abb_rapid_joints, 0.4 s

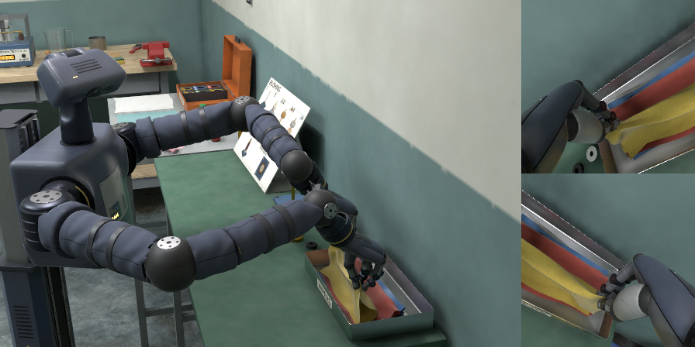R joints 91 31 -85 74 77 -61 25, 692 -130 103, -2 3 -100, 93 36 -1, 0, tips 15 36 125, 24 48 125, 6 50 126, -10 43 56, -22 41 51. L joints 102 19 -104 84 66 -78 91, 643 65 95, 0 -4 -100, -93 -36 2, 0, tips 15 -44 124, 24 -45 124, 6 -50 126, -10 -43 56, -22 -42 51. Torso joints 617. Base. Camera 660 -1355 843, -13 92 -37, 99 13 -2
T_ROB_R: MoveAbsJ [90.5,31.4,-85.2,73.7,76.6,-60.6,24.8], vmax, fine, tool0;
T_ROB_R: g_MoveTo 0.0;
T_ROB_R: Set_thumb [14.9,36.2,124.8];
T_ROB_R: Set_index [23.7,47.6,124.9];
T_ROB_R: Set_middle [6.0,50.5,125.9];
T_ROB_R: Set_ring [-10.4,42.8,55.9];
T_ROB_R: Set_little [-21.8,41.5,51.0];
T_ROB_L: MoveAbsJ [102.3,19.1,-103.8,84.2,66.1,-77.9,91.5], vmax, fine, tool0;
T_ROB_L: g_MoveTo 0.0;
T_ROB_L: Set_thumb [14.9,-44.2,123.7];
T_ROB_L: Set_index [23.6,-45.0,123.9];
T_ROB_L: Set_middle [6.2,-50.1,125.6];
T_ROB_L: Set_ring [-10.4,-42.7,55.9];
T_ROB_L: Set_little [-22.1,-41.8,50.9];
Set_torso [617.4];
Set_base [0.0,0.0,0.0];

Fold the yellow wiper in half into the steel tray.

T_ROB_R: MoveAbsJ [88.8,31.7,-85.4,74.1,75.5,-59.2,25.2], vmax, fine, tool0;
T_ROB_R: Set_thumb [21.4,80.7,98.6];
T_ROB_R: Set_index [16.2,26.6,113.8];
T_ROB_R: Set_middle [3.9,28.5,111.1];
T_ROB_R: Set_ring [-10.6,43.2,55.7];
T_ROB_R: Set_little [-21.4,41.5,51.1];
T_ROB_L: MoveAbsJ [101.0,18.8,-104.1,82.7,65.1,-76.7,91.0], vmax, fine, tool0;
T_ROB_L: Set_thumb [21.7,-84.4,98.0];
T_ROB_L: Set_index [15.8,-27.0,114.0];
T_ROB_L: Set_middle [3.4,-28.9,112.1];
T_ROB_L: Set_ring [-10.6,-43.0,55.7];
T_ROB_L: Set_little [-21.4,-41.4,51.3];
